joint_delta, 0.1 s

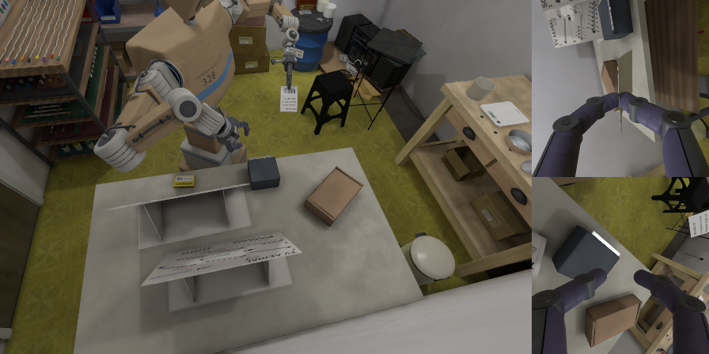R joints 115 73 -83 127 -73 30 83, 336 -263 251, 20 52 -83, 19 81 55, 27, tips 0 -22 146, 0 22 146. L joints 57 70 -63 129 -29 6 71, 380 141 191, 33 -85 -41, -11 40 -91, 0, tips 0 5 145, 0 -6 146. Torso joints 510. Base. Camera 595 -799 973, -15 50 -85, 93 37 6

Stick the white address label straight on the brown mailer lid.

R500500500500500500500501t500500500i500500500 L499499500502500497500501t500481489i500528482 B500500500
